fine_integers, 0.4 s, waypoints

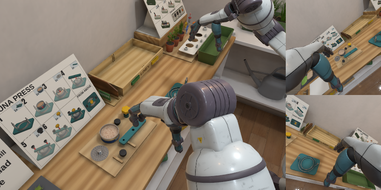R 692 -47 1206, 0 0 -100, 100 0 0, 119, tips 21 -13 152, 30 130 154, 6 130 155. L 533 507 1233, 0 0 -100, -100 0 0, 119, tips 21 14 152, 33 -129 154, 9 -130 154. Camera 316 822 1756, 47 -54 -70, -76 -65 0
69209,-4667,120591,-22221,-22202,-1,11900,2126,-1344,15195,2996,12954,15362,572,13023,15453,53331,50655,123337,-22208,22213,4,11900,2134,1366,15189,3303,-12941,15367,891,-13005,15449

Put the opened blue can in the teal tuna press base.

69201,-4652,120590,-22221,-22203,-2,11900,2126,-1344,15195,2996,12954,15362,572,13022,15453,59226,54405,115108,-22516,23487,-1951,11900,2135,1351,15194,3301,-12953,15362,837,-13008,15449
